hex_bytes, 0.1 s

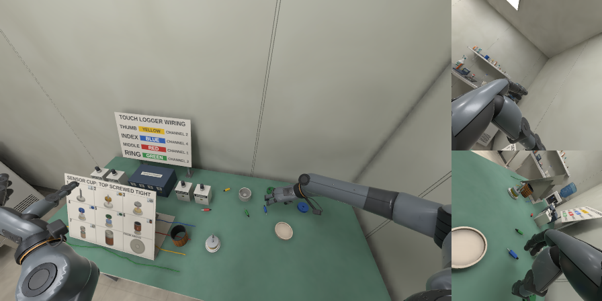R 247 702 438, -1 95 30, -100 -3 4, 68, tips 17 5 124, 27 90 125, 6 89 125, -13 40 66. L -433 308 239, -25 3 97, 90 38 22, 96, tips 17 13 122, 29 -106 123, 6 -107 125, -18 -107 121. Base. Camera 778, 0 65 76, 100 0 0

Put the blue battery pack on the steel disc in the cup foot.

7B36CA7E582888596348B800800800800800800800800800800800800800800800800800800000800800800800800800800800800800800800800800800
